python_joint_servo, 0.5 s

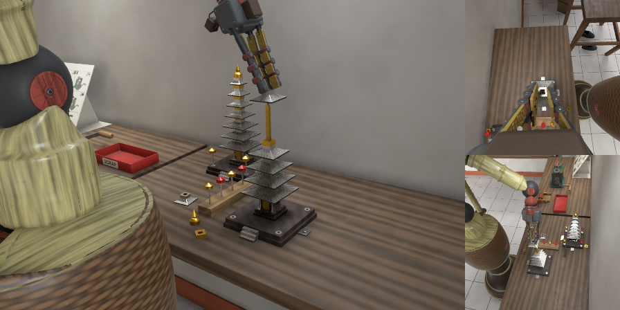R joints -2 -11 40 98 -29 58 110, 493 -97 334, 0 -42 -91, -100 1 0, 19. Torso joints 253. Base. Camera -257 -604 514, 73 59 -35, 61 -79 -5
arm.servo_j([-0.038, -0.188, 0.690, 1.705, -0.514, 1.013, 1.912])
arm.gripper.move(0.019)
torso.move(0.253)
base.move(0.000, 0.000, 0.000)

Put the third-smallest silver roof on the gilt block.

arm.servo_j([-0.039, -0.159, 0.744, 1.716, -0.546, 0.927, 1.970])
arm.gripper.move(0.000)
